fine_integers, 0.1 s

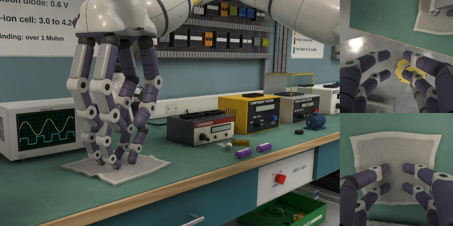R 732 -332 826, 0 0 -100, 57 82 0, 31, tips 29 -29 235, 29 28 234, -29 29 235, -29 -28 234. L 671 -73 987, 0 0 -100, -52 -86 0, 31, tips 29 28 235, 29 -28 235, -29 -28 235, -29 28 235. Camera 535 566 1103, 5 -98 -16, -100 -6 1
73242,-33175,82632,9362,29968,36,3125,2947,-2871,23465,2948,2813,23448,-2948,2890,23450,-2948,-2848,23447,67083,-7286,98653,30264,-8427,3,3074,2948,2830,23457,2948,-2805,23471,-2948,-2805,23471,-2948,2804,23471

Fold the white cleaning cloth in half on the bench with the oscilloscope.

73216,-33186,82342,9372,29970,35,2035,2947,-2103,23216,2948,1756,23148,-2948,1824,23151,-2948,-1787,23148,67100,-7307,98648,30264,-8429,1,3128,2948,2870,23501,2948,-2849,23484,-2948,-2849,23484,-2948,2848,23485
